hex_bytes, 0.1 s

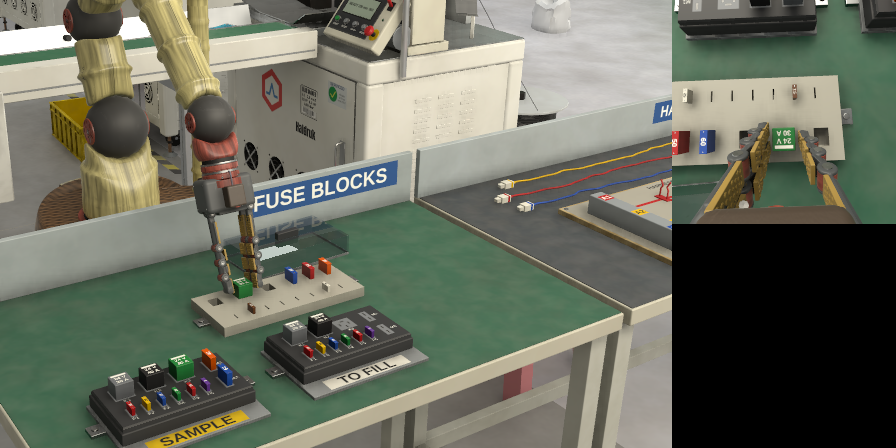R -149 801 1600, 19 94 -28, -82 0 -57, 37. Base. Camera 848, 1 40 92, 100 -2 0

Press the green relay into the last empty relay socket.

7FF7FC7FA800800800FFF800800800
